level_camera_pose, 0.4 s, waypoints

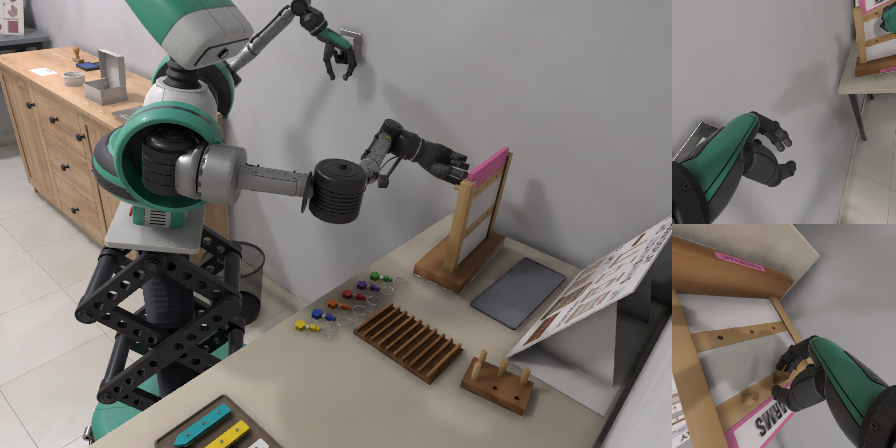R 351 510 1069, 82 2 -57, 46 57 68, 22, tips 15 28 124, 24 65 126, 6 66 125, -10 41 63, -22 40 57. L 35 407 1512, 7 100 -1, -99 6 -9, 21, tips 15 -29 124, 24 -65 125, 7 -65 125, -10 -40 66, -22 -39 59. Base. Camera 738, 3 52 85, 100 -6 0
R588628517582502443546557568022t500500500i500500500m500500500r500500500l500500500 L509602628507600499401506491021t500500500i500500500m500500500r500500500l500500500 B500500500

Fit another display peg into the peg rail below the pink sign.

R582628520581504442546556568023i500501500m500501500r500500502l500500502
